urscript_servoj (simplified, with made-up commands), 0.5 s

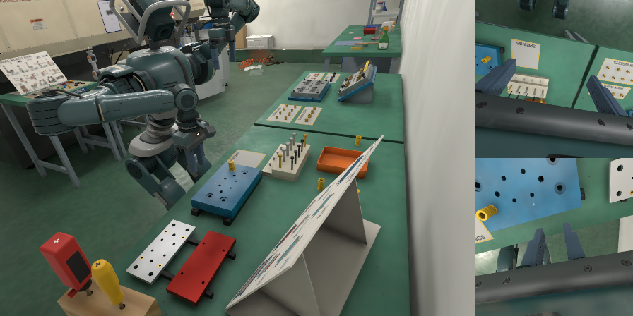R joints 117 66 -113 122 -80 86 -127, 376 -279 138, 0 0 -100, -1 -100 0, 29. L joints 137 36 -89 117 -43 97 -95, 270 102 346, 0 0 -100, 0 100 0, 110. Torso joints 353. Base. Camera 845 -799 565, -45 72 -52, 87 48 -9
right: servoj([2.0400, 1.1545, -1.9794, 2.1242, -1.4016, 1.4978, -2.2084])
right: rq_move(188)
left: servoj([2.3916, 0.6338, -1.5468, 2.0434, -0.7446, 1.7012, -1.6642])
left: rq_move(0)
set_torso([0.353])
set_base([0.000, 0.000, 0.0000])

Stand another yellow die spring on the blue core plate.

right: servoj([2.0349, 1.1544, -1.9817, 2.1154, -1.4026, 1.4941, -2.2178])
left: servoj([2.3881, 0.6243, -1.5503, 2.0345, -0.7482, 1.7012, -1.6657])
set_base([0.004, -0.027, -0.0999])
